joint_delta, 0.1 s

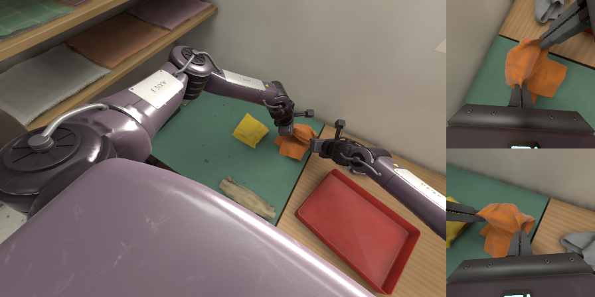R joints 65 25 -97 67 -21 -16 -93, 672 -46 103, 58 35 -74, 52 -85 1, 3. L joints 77 20 -111 62 -31 -6 -117, 672 66 104, 45 -27 -85, -86 -39 -33, 2. Torso joints 852. Base. Head 35 59. Camera 113 38 747, 41 29 -86, 57 -82 0

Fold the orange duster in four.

R496508496518490492502501 L489498519499467506545501 B500500500
